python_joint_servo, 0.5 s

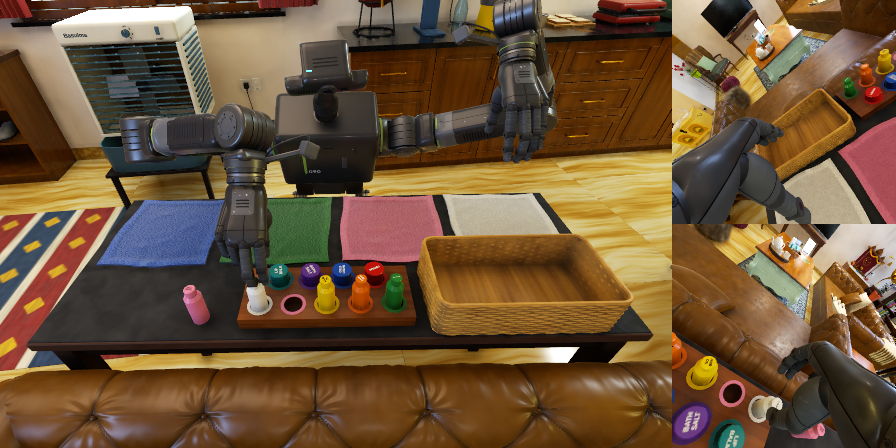R joints 143 29 -88 87 -99 86 -122, 663 -106 144, 0 0 -100, 100 -1 0, 48, tips 15 15 125, 24 78 126, 7 78 125, -10 40 66, -22 39 60. L joints 161 67 -74 104 99 -112 39, 457 342 258, 0 0 -100, -100 1 0, 96, tips 15 12 123, 21 -106 124, 4 -106 125, -13 -107 122, -28 -104 102. Torso joints 35. Base. Camera 1077 21 572, -77 0 -64, 1 100 -2
right.servo_j([2.495, 0.507, -1.541, 1.512, -1.734, 1.509, -2.124])
right.gripper.move(0.048)
right.move_thumb(0.015, 0.015, 0.125)
right.move_index(0.024, 0.078, 0.126)
right.move_middle(0.007, 0.078, 0.125)
right.move_ring(-0.010, 0.040, 0.066)
right.move_little(-0.022, 0.039, 0.060)
left.servo_j([2.803, 1.168, -1.283, 1.809, 1.730, -1.948, 0.674])
left.gripper.move(0.096)
left.move_thumb(0.015, 0.012, 0.123)
left.move_index(0.021, -0.106, 0.124)
left.move_middle(0.004, -0.106, 0.125)
left.move_ring(-0.013, -0.107, 0.122)
left.move_little(-0.028, -0.104, 0.102)
torso.move(0.035)
base.move(0.000, 0.000, 0.000)

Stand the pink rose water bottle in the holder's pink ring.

right.servo_j([2.477, 0.783, -1.544, 1.579, -1.721, 1.467, -2.331])
right.move_ring(-0.010, 0.040, 0.065)
left.servo_j([2.800, 1.170, -1.285, 1.811, 1.729, -1.945, 0.673])
